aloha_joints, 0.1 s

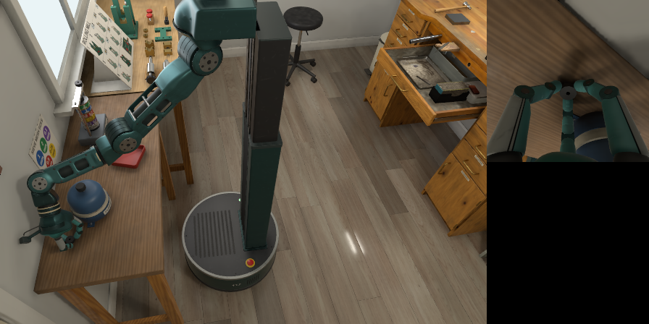R joints -24 49 37 39 -75 101, 563 291 16, 0 0 -100, 12 -99 0, 24, tips 0 -21 153, 18 10 153, -17 10 153. Torso joints 715. Base. Camera 83 871 1048, -10 -63 -77, -99 13 2
[-0.424, 0.855, 0.639, 0.683, -1.315, 1.761, 0.16, 0.000, -0.021, 0.153, 0.018, 0.010, 0.153, -0.017, 0.010, 0.153, 0.715, 0.000, 0.000, 0.000]

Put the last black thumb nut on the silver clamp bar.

[-0.424, 0.855, 0.636, 0.683, -1.314, 1.760, 0.05, 0.000, -0.013, 0.149, 0.006, 0.003, 0.147, -0.006, 0.004, 0.147, 0.715, 0.000, 0.000, 0.000]
